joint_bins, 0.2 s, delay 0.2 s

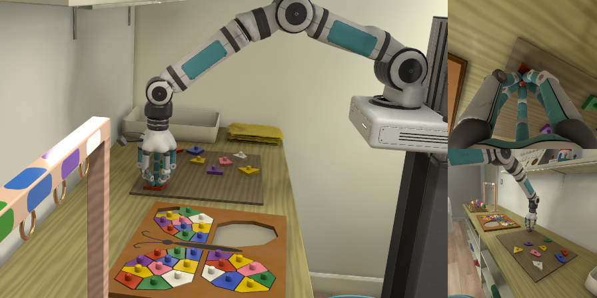R joints -11 62 67 0 51 129, 720 131 796, 0 0 -100, -47 -88 0, 14, tips 0 -16 147, 14 -5 147, 9 12 147, -9 12 147, -14 -4 147. Torso joints 677. Base. Camera 493 1521 1313, 3 -96 -28, -100 -5 7

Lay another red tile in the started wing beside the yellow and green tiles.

128 128 128 128 128 128 0 128 130 126 121 131 124 123 122 124 133 122 124 134 130 123 128 128 128 128
